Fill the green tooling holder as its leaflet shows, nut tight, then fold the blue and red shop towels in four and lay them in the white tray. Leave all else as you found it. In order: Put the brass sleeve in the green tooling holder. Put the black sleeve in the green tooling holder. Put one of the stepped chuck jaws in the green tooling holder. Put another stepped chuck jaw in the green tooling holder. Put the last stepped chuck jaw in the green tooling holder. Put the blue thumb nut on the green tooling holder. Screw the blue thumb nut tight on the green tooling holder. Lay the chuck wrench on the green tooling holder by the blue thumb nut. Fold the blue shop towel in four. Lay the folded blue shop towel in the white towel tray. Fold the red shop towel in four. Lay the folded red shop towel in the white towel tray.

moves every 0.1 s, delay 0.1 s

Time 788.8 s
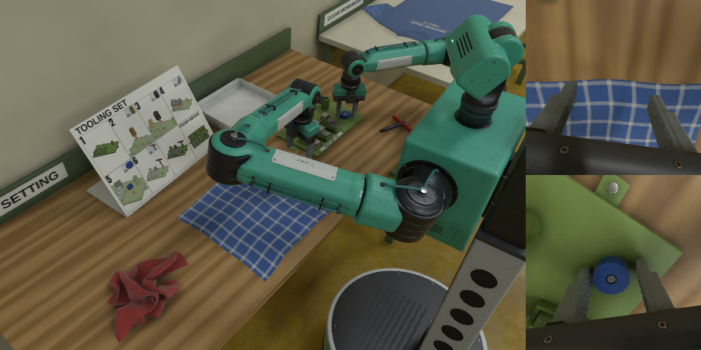C544 R582752591500600500599500511046e673693606 L533731513500600500564500423073e488662433

R500498499500451500500
R500499499500451500500
R500499499500451501500
R500499499500451501500e499495501
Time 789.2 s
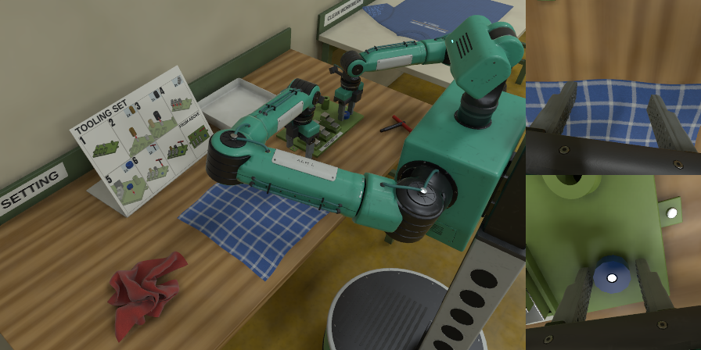C544 R582752591500600500557500582046e673693607 L533731513500600500564500423073e488662433

R501498499501451500500
R501498499501451500500
R500499498500450500500
R500500499500450500500
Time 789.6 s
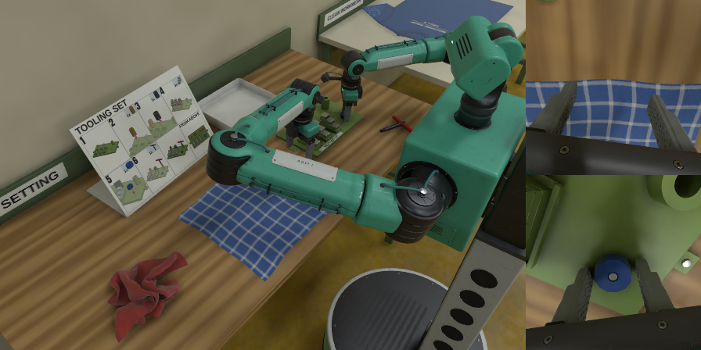C544 R582751591500600500485500599046e673691607 L533731513500600500564500423073e488662433

R500499499501451500500
R500499499501451500500e498495501
R500498498501451500500
R500499499500451500500
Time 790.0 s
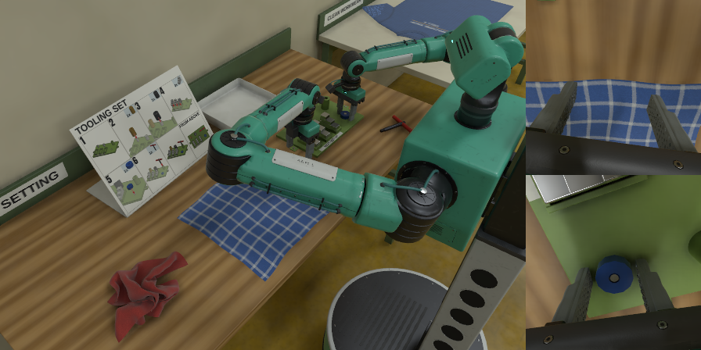C544 R582751591500600500421500561046e673690607 L533731513500600500564500423073e488662433

R500499499500451500500
R500499499500451500500
R501499499501451500500
R500499499501454500500
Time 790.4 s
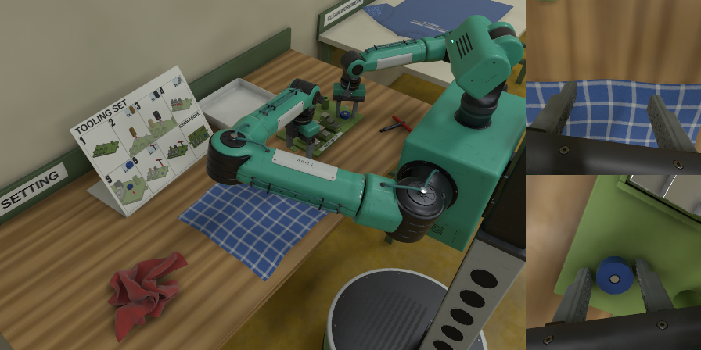C544 R582752591500600500400500491046e673690607 L533731513500600500564500423073e488662433

R500498499500471500500e499496501
hold
hold
R501499498500500500460
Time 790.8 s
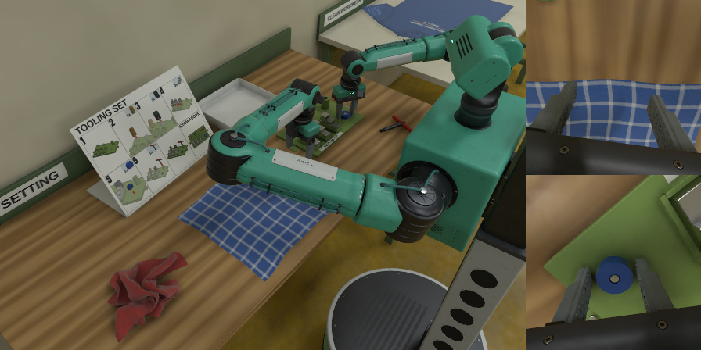C544 R582751591500600500406500466046e673689607 L533731513500600500564500423073e488662433

R500499498500500500460
R500499499500501500460
hold
R501499500500504500500
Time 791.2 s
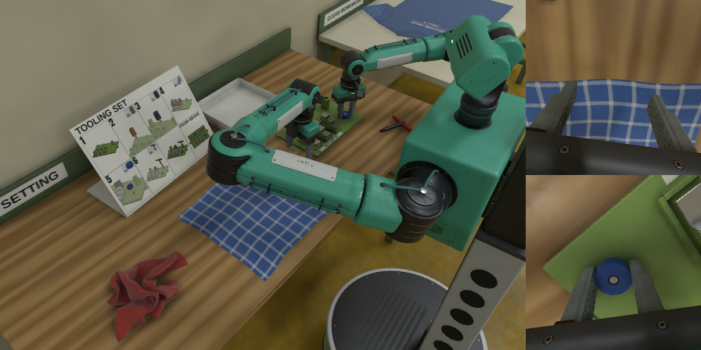C544 R582751591500600499406500466034e673689607 L533731513500600500564500423073e488662433

R501499500500521500500
R501499500500540500500
R501499500500548500500
R502499500500550500500
